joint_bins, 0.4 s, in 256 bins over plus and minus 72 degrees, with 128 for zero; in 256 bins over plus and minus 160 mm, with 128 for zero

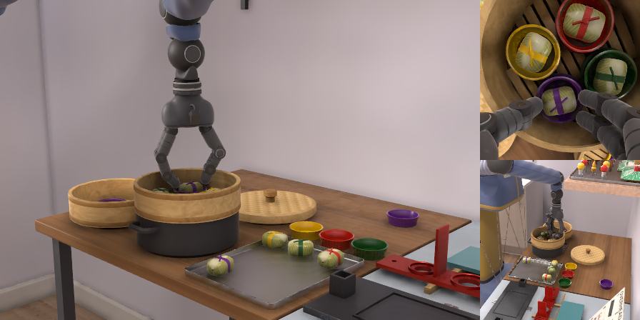R joints 111 43 -120 125 -69 4 14, 620 -219 127, 1 0 -100, -91 42 -1, 45, tips 0 -34 176, 15 33 178, -15 33 178. Torso joints 668. Base. Camera -120 -1376 471, 59 78 -22, 80 -60 -1

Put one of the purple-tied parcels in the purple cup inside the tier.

128 128 128 128 128 128 123 65 128 129 128 128 127 128 128 127 128 128 128 128 128
